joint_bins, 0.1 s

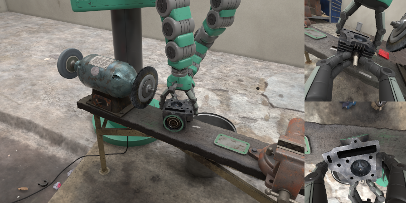R joints -33 27 8 16 -3 11 151, 652 47 511, 2 2 -100, -67 -75 -2, 121, tips 0 -71 146, 12 66 147, -12 70 147. L joints 21 35 -5 28 -43 -33 77, 571 92 487, 81 -53 -26, -48 -84 24, 20, tips 0 19 145, 12 -19 146, -12 -18 147. Camera 1404 -303 1059, -81 26 -53, 31 95 0

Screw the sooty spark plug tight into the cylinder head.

128 128 128 128 128 128 128 215 128 128 128 128 128 128 128 128 128 127 128 129 128 126 128 170 40 128 128 128 128 128 128 128 128 128
